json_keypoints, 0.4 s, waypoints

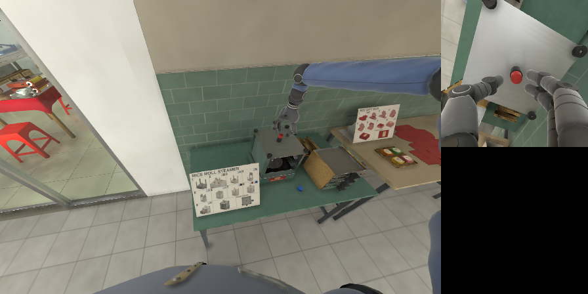R 891 -320 369, 0 0 -100, 79 61 0, 42, tips 0 -33 176, 15 32 178, -15 32 178. Base. Camera 141 1 975, 69 7 -72, 10 -100 0
{"arm": {"points": [891.4, -320.7, 489.5, 866.8, -339.5, 369.4, 916.2, -301.3, 369.5], "thumb": [0.0, -33.1, 176.3], "index": [15.2, 31.7, 177.6], "middle": [-15.2, 32.0, 178.2]}, "base": [0.0, 0.0, 0.000]}

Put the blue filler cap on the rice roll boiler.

{"arm": {"points": [843.4, -373.2, 511.3, 826.0, -400.4, 391.2, 861.4, -345.6, 391.4], "thumb": [0.0, -34.5, 176.2], "index": [15.2, 33.2, 177.5], "middle": [-15.2, 33.9, 178.1]}}
